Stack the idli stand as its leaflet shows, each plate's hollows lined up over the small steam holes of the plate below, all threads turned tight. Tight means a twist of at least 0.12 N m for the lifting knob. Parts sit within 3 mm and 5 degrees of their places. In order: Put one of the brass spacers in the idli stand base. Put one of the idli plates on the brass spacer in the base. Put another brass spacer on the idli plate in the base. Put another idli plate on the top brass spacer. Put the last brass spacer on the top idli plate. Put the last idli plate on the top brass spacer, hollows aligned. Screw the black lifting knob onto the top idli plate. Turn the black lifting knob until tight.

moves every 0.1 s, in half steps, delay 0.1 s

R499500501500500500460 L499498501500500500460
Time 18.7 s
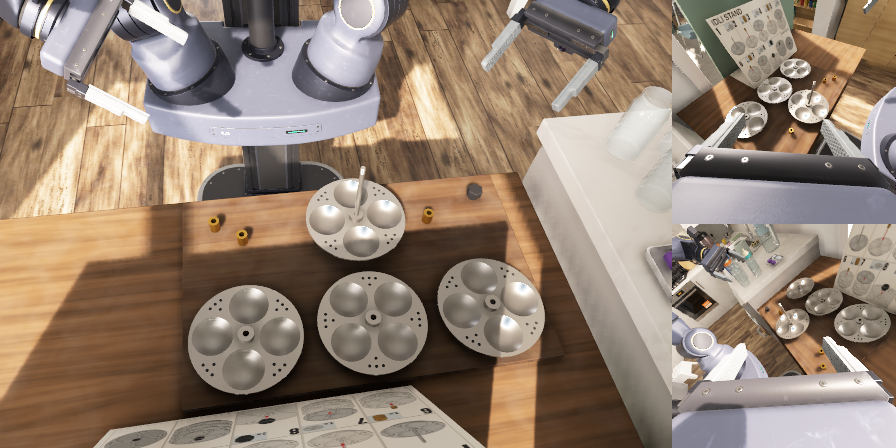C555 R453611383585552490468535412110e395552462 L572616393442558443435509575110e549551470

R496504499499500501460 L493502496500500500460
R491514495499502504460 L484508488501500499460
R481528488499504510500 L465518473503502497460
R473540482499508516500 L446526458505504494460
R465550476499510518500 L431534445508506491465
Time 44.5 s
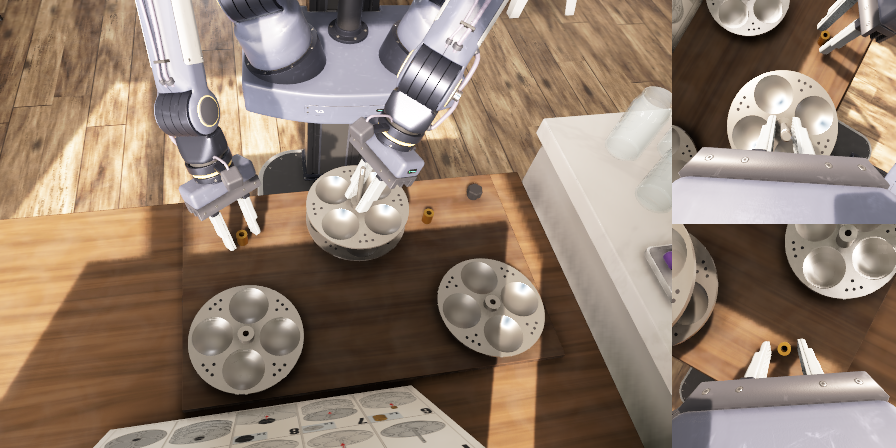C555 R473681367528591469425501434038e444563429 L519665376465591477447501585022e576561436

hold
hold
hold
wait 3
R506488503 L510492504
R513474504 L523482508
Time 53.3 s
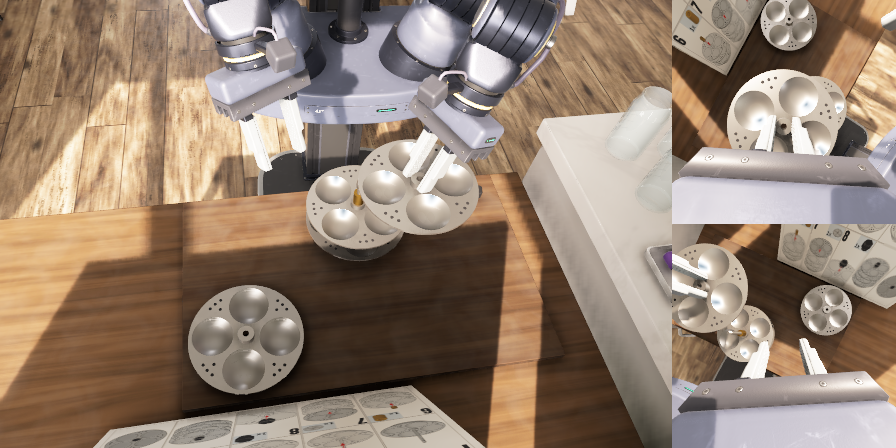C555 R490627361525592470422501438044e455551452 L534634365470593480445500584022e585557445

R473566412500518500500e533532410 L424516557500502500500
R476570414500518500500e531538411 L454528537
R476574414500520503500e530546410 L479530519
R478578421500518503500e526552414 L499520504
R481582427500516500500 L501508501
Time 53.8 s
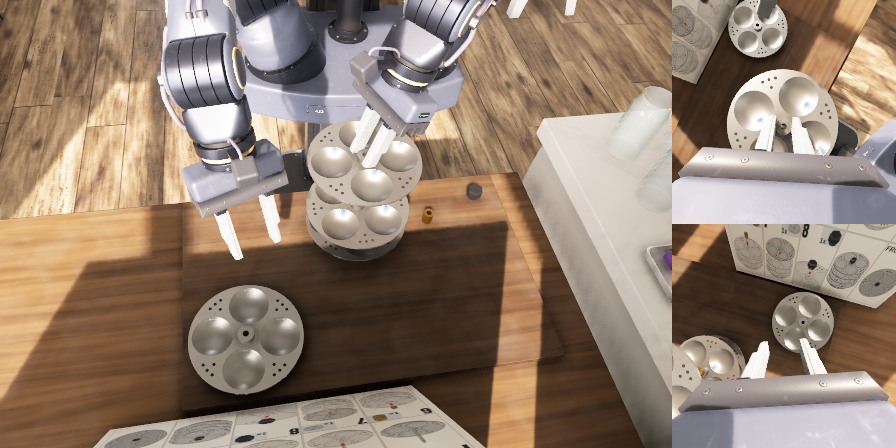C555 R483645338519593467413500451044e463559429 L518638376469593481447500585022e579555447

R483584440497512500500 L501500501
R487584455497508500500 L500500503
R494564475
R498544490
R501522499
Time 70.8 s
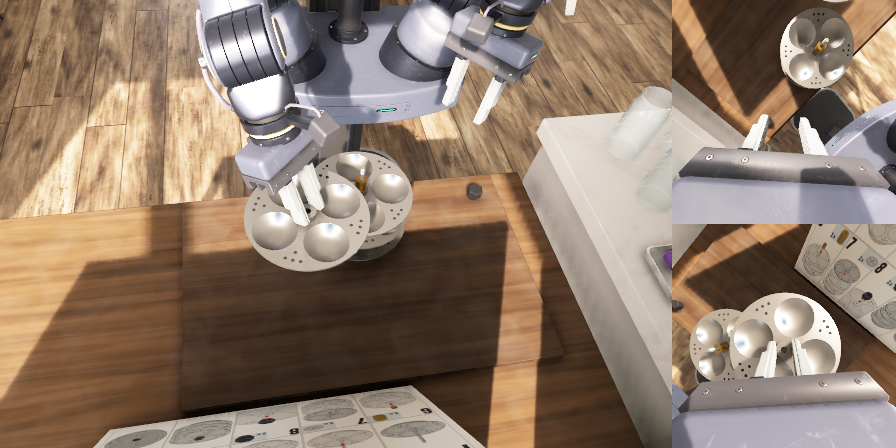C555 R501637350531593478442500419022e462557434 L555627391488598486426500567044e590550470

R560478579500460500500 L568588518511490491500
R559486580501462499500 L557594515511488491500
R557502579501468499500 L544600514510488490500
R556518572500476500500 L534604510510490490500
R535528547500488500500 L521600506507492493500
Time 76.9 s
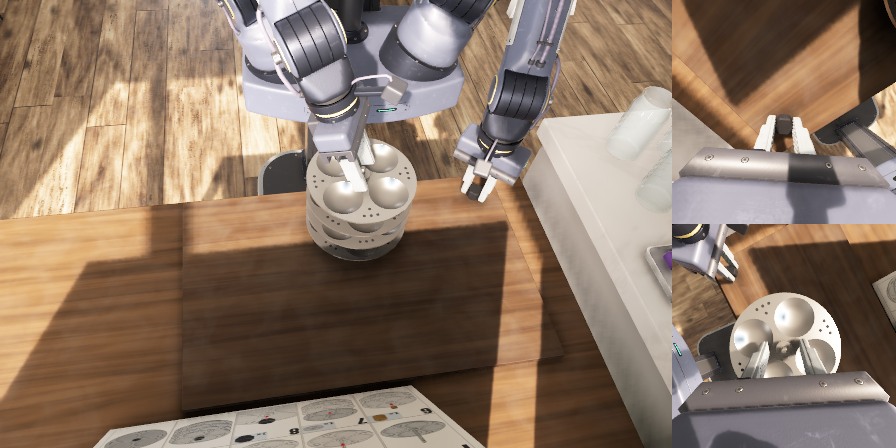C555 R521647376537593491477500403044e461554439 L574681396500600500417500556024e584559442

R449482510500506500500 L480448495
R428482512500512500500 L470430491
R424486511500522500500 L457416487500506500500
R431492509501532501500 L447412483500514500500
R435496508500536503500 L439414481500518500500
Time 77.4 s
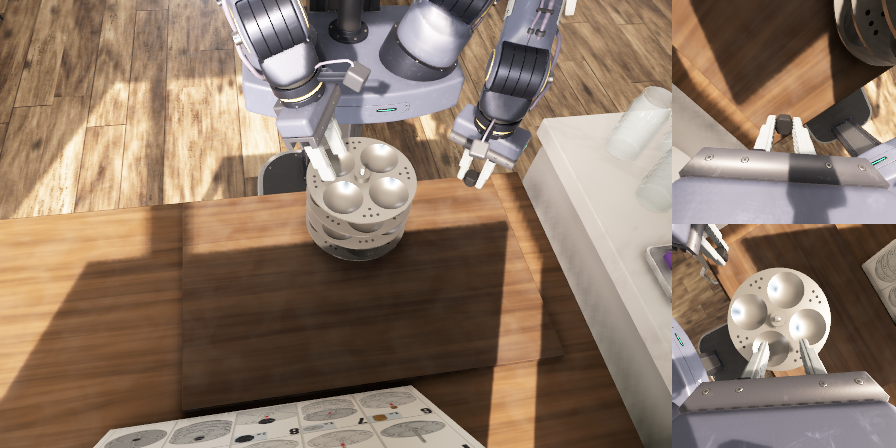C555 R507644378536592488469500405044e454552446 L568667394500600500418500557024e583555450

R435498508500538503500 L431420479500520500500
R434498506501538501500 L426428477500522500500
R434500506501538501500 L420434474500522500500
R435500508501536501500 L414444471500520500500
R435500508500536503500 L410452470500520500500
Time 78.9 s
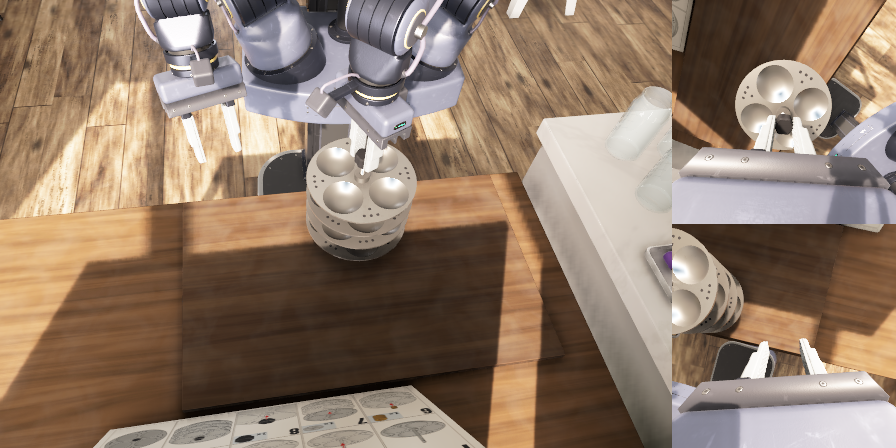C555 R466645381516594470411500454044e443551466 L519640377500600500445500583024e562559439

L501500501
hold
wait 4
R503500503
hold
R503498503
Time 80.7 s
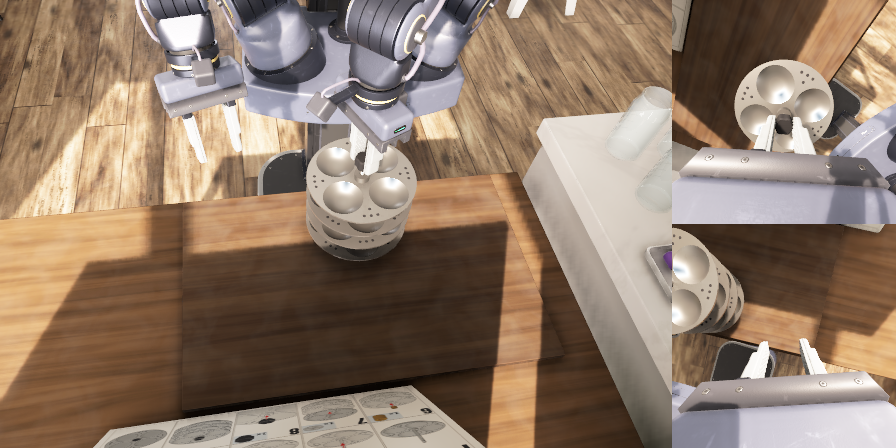C555 R466645382516594470411500454044e443551466 L520641376500600500444500583024e562560439

L500510503
L503510503
hold
L501498501
hold
hold
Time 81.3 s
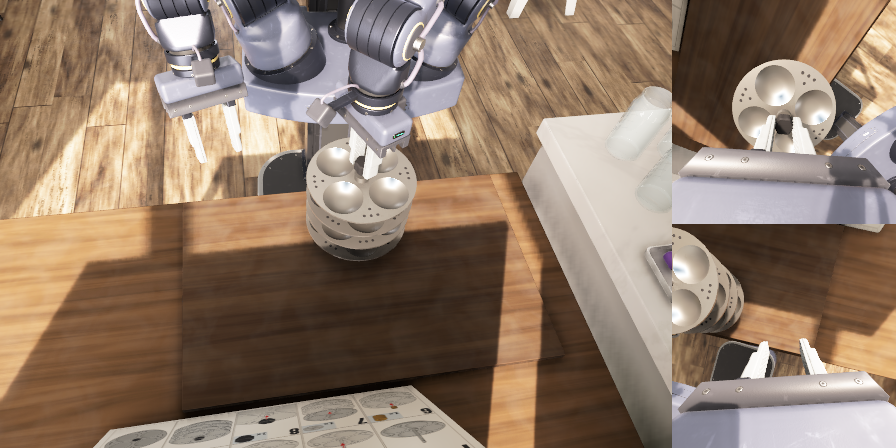C555 R466645382516594470411500454044e443551466 L520643376500600500444500583024e561560438

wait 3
L500498503500546500500
L500498503500590500500
L500498503500610500500
L501498501500614500500
L501498501500612500500
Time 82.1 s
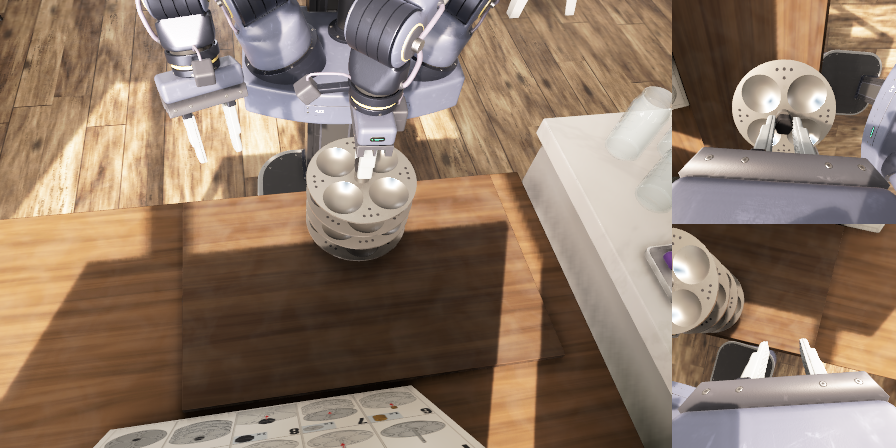C555 R466645381516594470411500454044e443551466 L519643377500600500502500600024e564561437

L501498501500614500500
L501498501500614500500
L501500501500612500500e525514479
L501500501500610500500
L501500501500612500500
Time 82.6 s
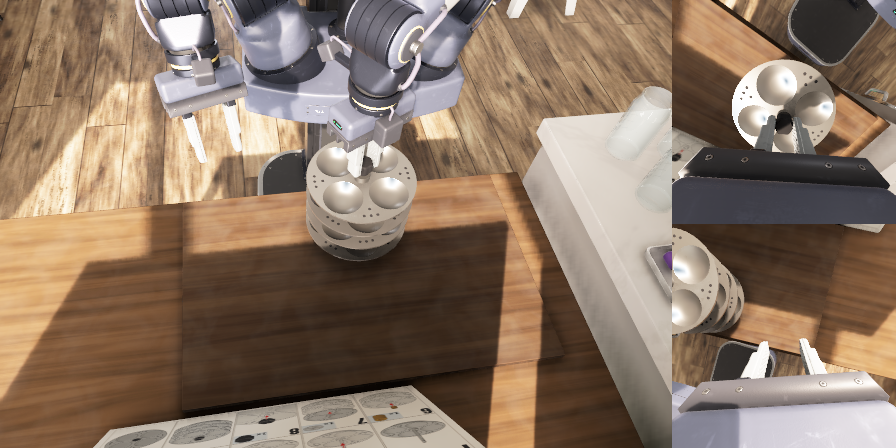C555 R466645382516594470411500454044e443551466 L520643377500600500586500551024e570563432

L501500501500614500500
L501500501500612500500
L501500501500610500500e521518481
L501500501500612500500
L500500503500612500500
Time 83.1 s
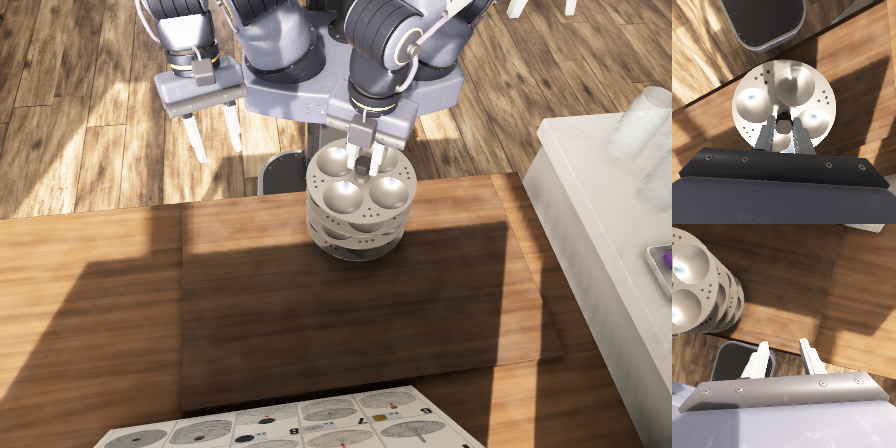C555 R466645382516594470411500454044e443551466 L520643377500600501589500455024e576567428

L500500503500612500500
L500500503500614500500
L500500503500612500500e519524480
L500500503500612500500
L500500503500610500500
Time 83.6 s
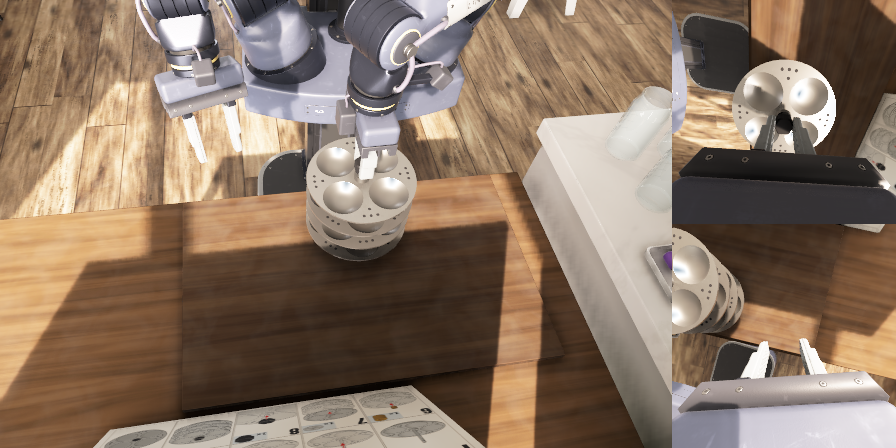C555 R466645382516594470411500454044e443551466 L520643376501600500509500400024e580572424

L500500503500614500500
L500500503500612500500
L500500503500614500500
L500500503500612500500e515528481
L500500503500612500500
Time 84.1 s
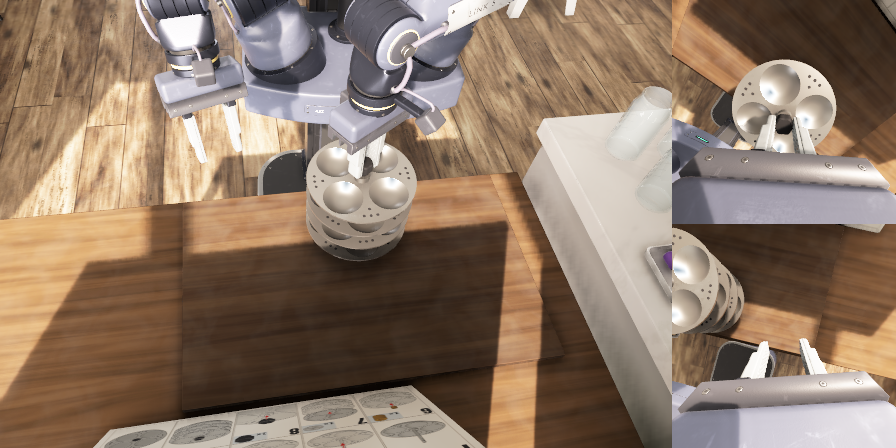C555 R466645382516594470411500454044e443551466 L520643376501600500420500440024e584577420

L500500503500612500500
L500500503500612500500
L500500503500604500510
L500500503500568500500e508520486
hold
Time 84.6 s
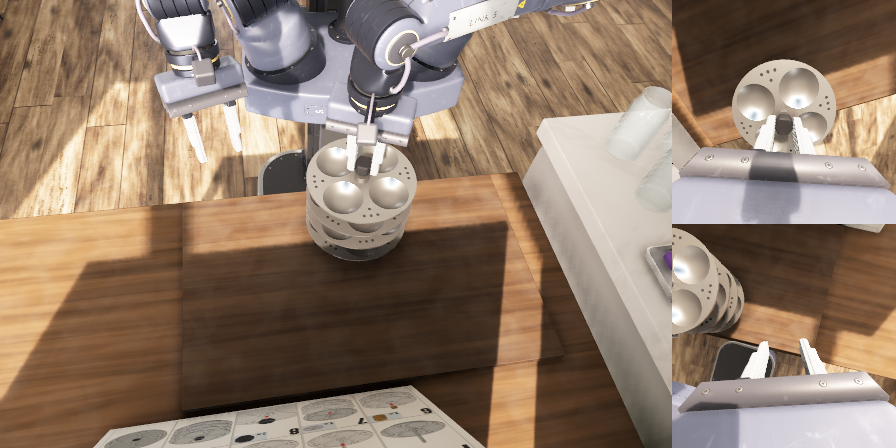C555 R466645382516594470411500454044e443551467 L520643376500600499405500531024e587583416

hold
L500500503500500500500
hold
L501498501500492500500
L501498501500454500500
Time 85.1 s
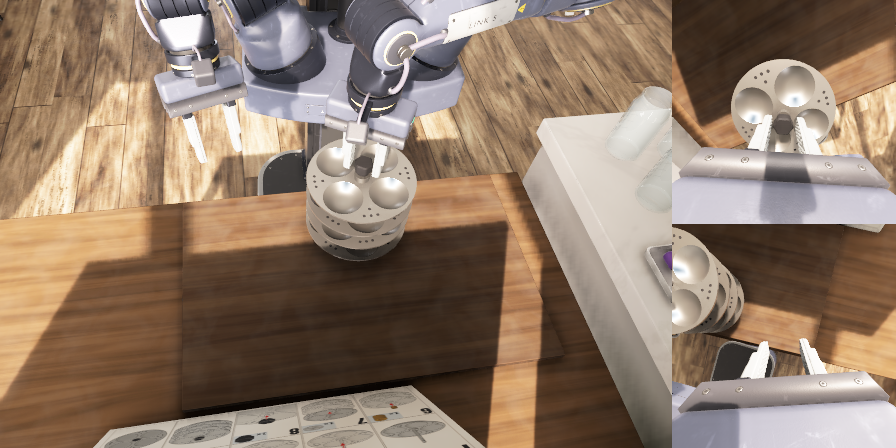C555 R466645382516594470411500454044e443551466 L519644377500600500406500535034e588584415

L501498501500414500500
L500498503500392500500
L503498503500390500500
L501498501499390501500e492482514
L501498501499388501500
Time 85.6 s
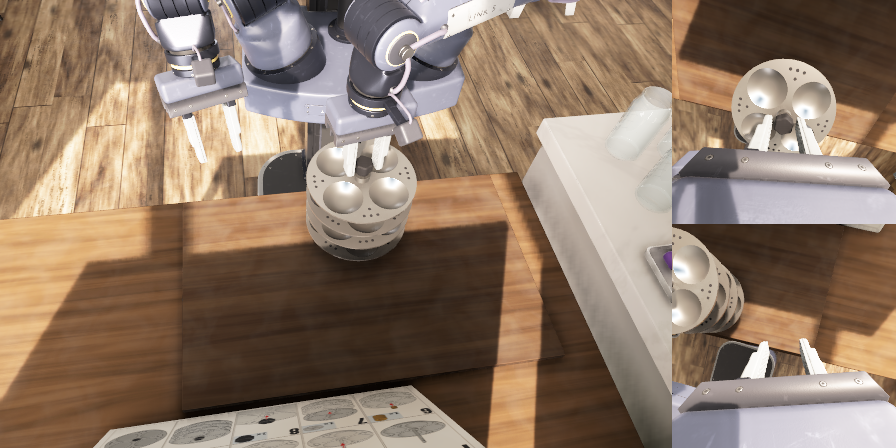C555 R466645382516594470411500454044e443551466 L520644376500600500410500456034e585579418

L500498503500390500500
L500498503500388500500
L501498501500388500500
L503498503500390500500e488484513
L500498503500390500500
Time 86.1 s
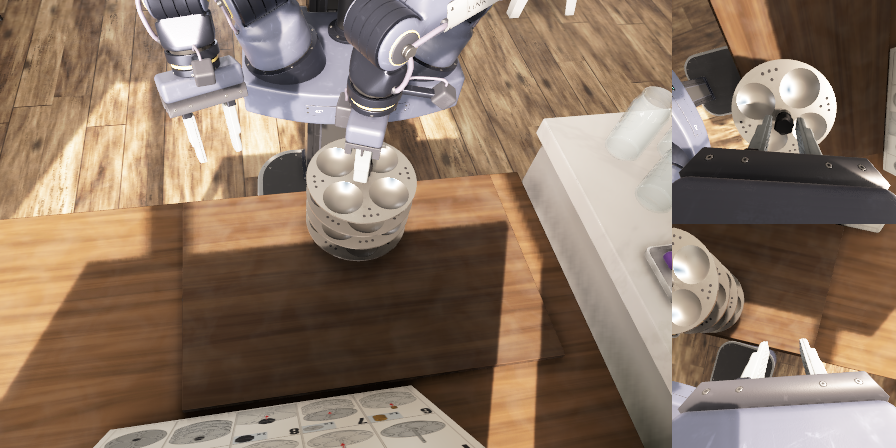C555 R466645382516594470411500454044e443551466 L520643376500600500489500401034e582574422

L500500503500390500500
L500498503500390500500
L501498501500390500500
L501498501500388500500
L501498501499386501500e485486513
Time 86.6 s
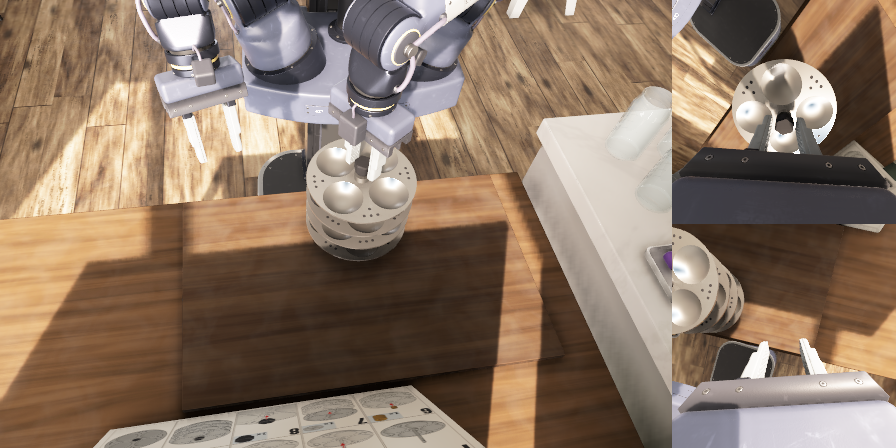C555 R466645382516594470411500454044e443551466 L520644377501600501578500437034e577569426

L500498503499388501500
L503500503500390500500
L501498501500388500500
L501498501500390500500
L500498503500388500500
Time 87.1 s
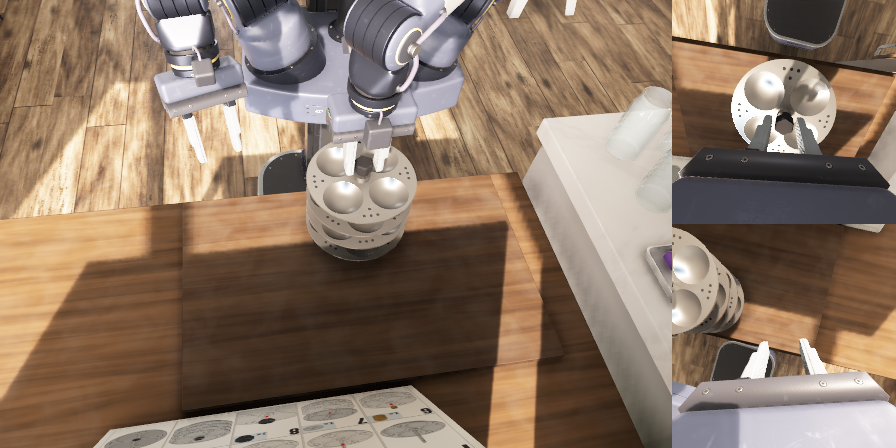C555 R466645382516594470411500454044e443551466 L519644376500600500595500532034e572565431

L500498503499388501500
L500498503499386501500e485490513
L503498503500390500500
L501500501500390500500
L500498503500398500500
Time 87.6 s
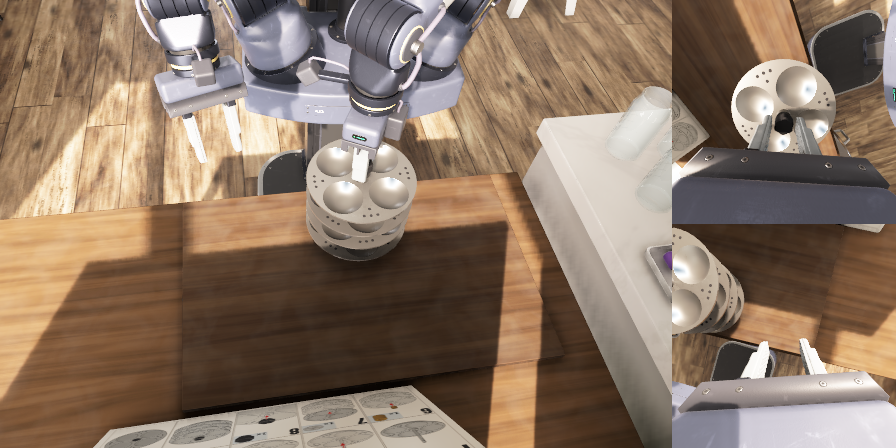C555 R466645382516594470411500454044e443551466 L520643376500600500524500597034e567562435

L500498503500432500500
L501498501
hold
L503500503499500501481
hold
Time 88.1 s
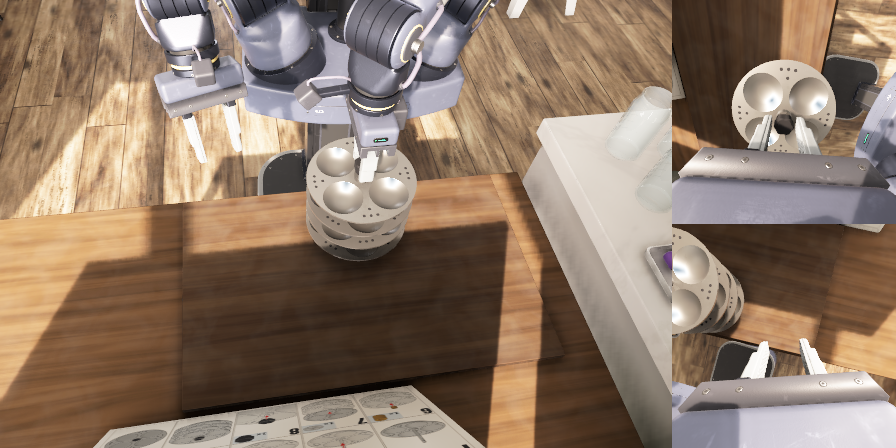C555 R466645382516594470411500454044e443551466 L519643376500600500484500599034e564561437

hold
hold
hold
hold
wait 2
L500498503500546500500
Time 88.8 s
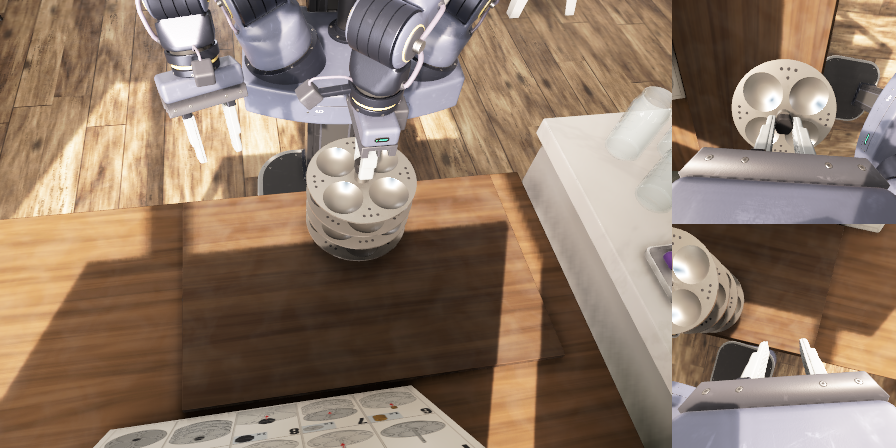C555 R466645382516594470411500454044e443551466 L520644377499600500483500599024e564561437

L500498503500592500500
L500498503500610500500
L500498503500614500500
L500498503500612500500
L500498503500612500500e525516479
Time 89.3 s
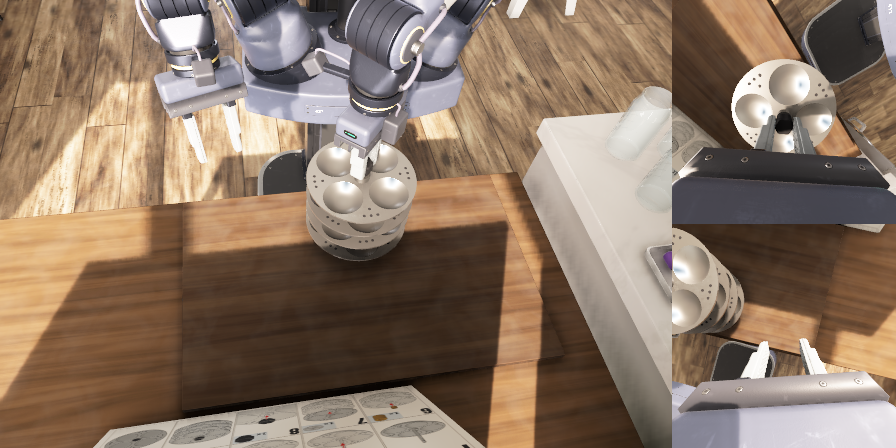C555 R466645381516594470411500454044e443551466 L520644376499600500560500580024e568562434

L500498503500614500500
L500498503500610500500
L500498503500612500500
L500498503500614500500
L500498503500614500500
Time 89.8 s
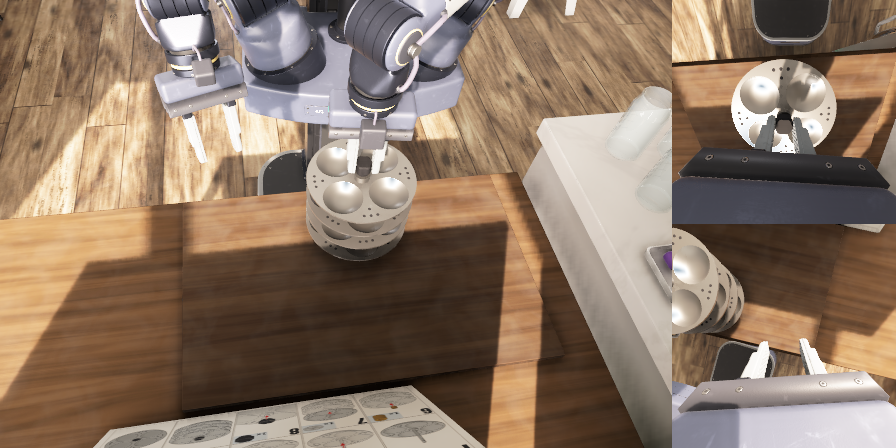C555 R466645382516594470411500454044e443551467 L520644376500600501600500491024e574566430

L500498503500614500500e522518480
L500498503500614500500
L501498501500612500500
L500498503500612500500
L500498503500612500500
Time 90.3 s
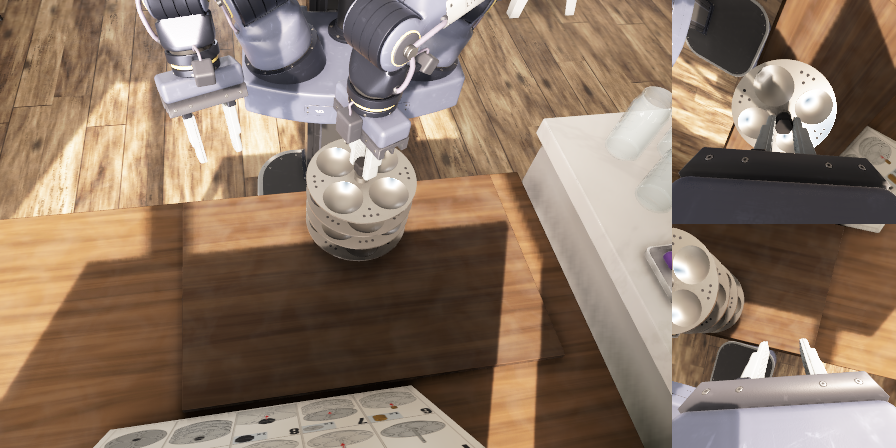C555 R466645382516594470411500454044e443551466 L520644376500600501545500411024e579570425

L500500503500614500500e521524481
L500500503500610500500
L501500501500610500500
L500500503500612500500
L500500503500614500500
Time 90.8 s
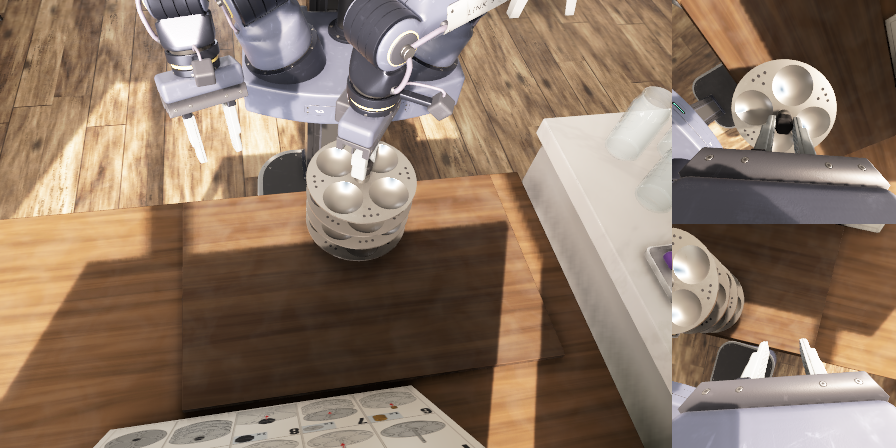C555 R466645382516594470411500454044e443551466 L520644376501600500448500415024e583575421

L500500503500612500500e515528481
L500500503500614500500
L500500503500614500500
L500500503500612500500
L500500503500606500510
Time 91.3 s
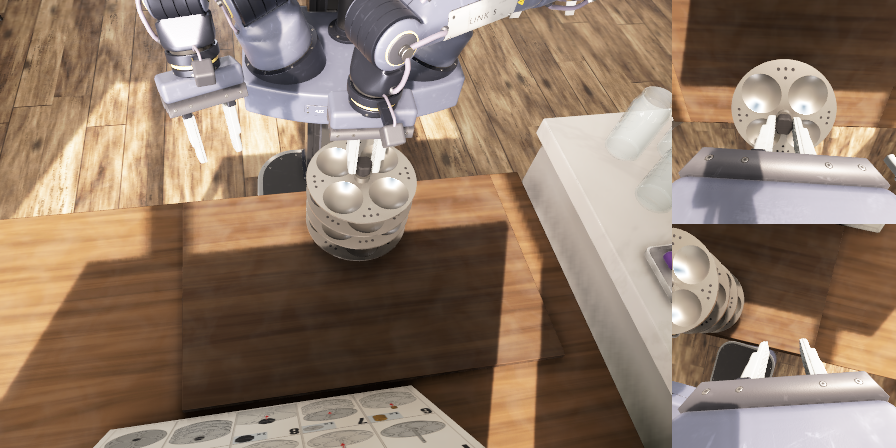C555 R466645382516594470411500454044e443551466 L520644376500600499400500499024e586581417

L500500503500568500500
L500500503500528500500
L501498501
L501498501500492500500
L501498501500454500500e499498501
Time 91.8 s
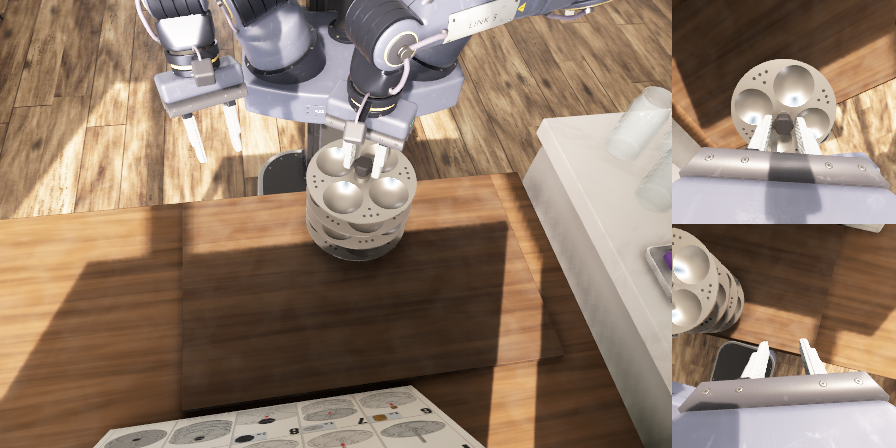C555 R466645382516594470411500454044e443551466 L520644377500600499408500539034e588584415

L501498501500414500500
L501498501500392500500
L500498503500388500500
L501498501500388500500
L501498501500388500500e490480513
